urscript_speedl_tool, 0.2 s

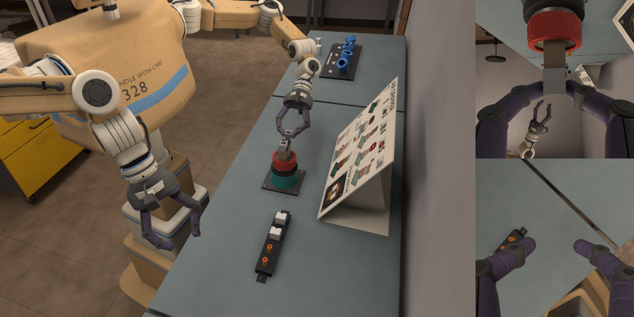R -148 526 400, 33 91 -25, -91 23 -35, 39, tips 0 -28 146, 0 28 147. L 111 617 844, -35 47 -81, 92 1 -40, 14, tips 0 16 144, 0 -15 144. Base. Camera 780, -5 64 77, 100 7 0

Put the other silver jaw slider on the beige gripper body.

speedl(in_tool([0.000, 0.000, 0.000, 0.00, 0.00, 0.00]), a=5) # right
rq_move(176) # right
set_thumb([0.000, 0.000, 0.000]) # right
set_index([0.000, 0.000, 0.000]) # right
speedl(in_tool([-0.002, -0.002, 0.004, 0.00, 0.00, 0.00]), a=5) # left
rq_move(255) # left
set_thumb([0.000, 0.000, 0.000]) # left
set_index([0.000, 0.000, 0.000]) # left
set_base([0.000, 0.000, 0.00])
